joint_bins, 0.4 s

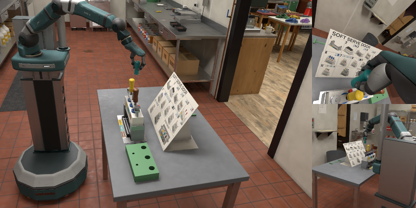R joints -61 44 61 40 2, 398 640 1187, -3 -1 -100, 51 86 -2, 16, tips 15 29 124, 21 59 126, 5 60 125. Torso joints 748. Base. Camera 1741 518 1714, -86 15 -49, 14 99 7

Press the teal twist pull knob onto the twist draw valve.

148 152 107 126 130 3 128 128 128 128 128 128 128 128 128 128 128 128 128
